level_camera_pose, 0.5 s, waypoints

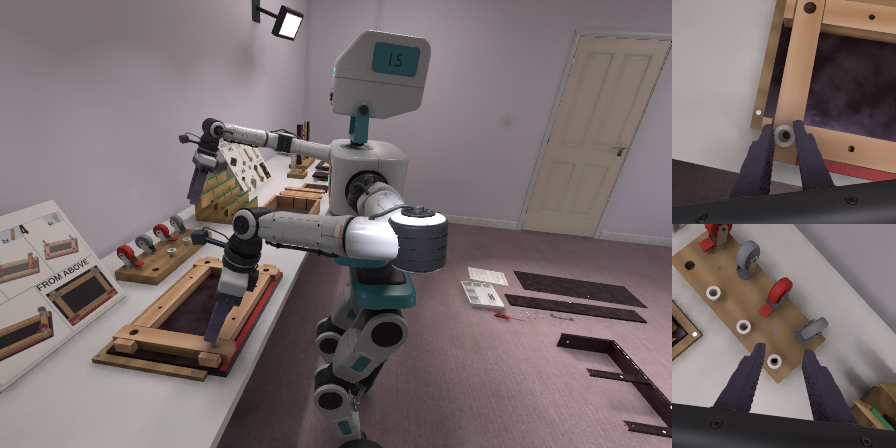R -487 399 1106, -30 93 -19, -53 0 85, 45. L -229 486 544, -35 93 -7, -18 0 98, 24. Base. Camera 569, 2 39 92, 100 -6 0
R378600527470593481447500585045 L443621386465593493482500598024 B500500500

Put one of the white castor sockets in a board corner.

L443625386465593493482500598000
